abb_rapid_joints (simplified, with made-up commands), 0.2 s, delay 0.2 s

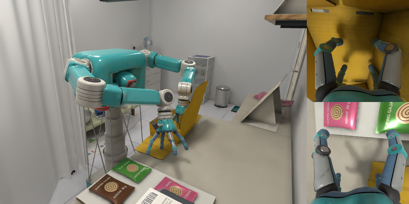R joints 78 49 -79 96 -119 88 107, 548 -257 873, 32 -31 -89, -67 59 -45, 126, tips 0 -81 118, 81 0 118, 0 82 118, -81 0 119. L joints 81 30 -81 88 -96 80 125, 459 64 828, -1 0 -100, 64 77 -1, 89, tips 0 51 123, 52 0 123, 0 -51 123, -51 0 123. Torso joints 408. Base. Camera 857 -855 1327, -51 79 -34, 84 55 2
T_ROB_R: MoveAbsJ [78.1,49.1,-79.2,95.9,-119.1,87.7,107.2], v10, fine, tool0;
T_ROB_R: g_MoveTo 126.1;
T_ROB_R: Set_thumb [0.0,-81.2,118.3];
T_ROB_R: Set_index [80.9,0.0,118.2];
T_ROB_R: Set_middle [0.0,82.1,117.7];
T_ROB_R: Set_ring [-80.5,0.0,118.5];
T_ROB_L: MoveAbsJ [80.9,29.7,-81.0,87.8,-96.2,79.5,124.7], v10, fine, tool0;
T_ROB_L: g_MoveTo 88.6;
T_ROB_L: Set_thumb [0.0,51.1,123.4];
T_ROB_L: Set_index [51.6,0.0,123.1];
T_ROB_L: Set_middle [0.0,-51.0,123.2];
T_ROB_L: Set_ring [-50.8,0.0,123.0];
Set_torso [407.7];
Set_base [0.0,0.0,0.0];

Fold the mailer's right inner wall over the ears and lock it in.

T_ROB_R: MoveAbsJ [75.9,56.3,-77.3,109.4,-106.8,92.3,113.1], v300, fine, tool0;
T_ROB_R: Set_thumb [0.0,-81.1,118.3];
T_ROB_R: Set_index [81.3,0.0,118.4];
T_ROB_R: Set_middle [0.0,81.2,118.4];
T_ROB_R: Set_ring [-80.9,0.0,118.3];
T_ROB_L: MoveAbsJ [81.0,29.7,-80.9,87.9,-96.2,79.6,124.8], v10, fine, tool0;
T_ROB_L: g_MoveTo 88.4;
T_ROB_L: Set_thumb [0.0,51.4,123.6];
T_ROB_L: Set_index [51.4,0.0,123.2];
T_ROB_L: Set_middle [0.0,-51.4,123.6];
T_ROB_L: Set_ring [-50.7,0.0,123.0];
Set_torso [406.6];
Set_base [0.1,0.0,0.0];
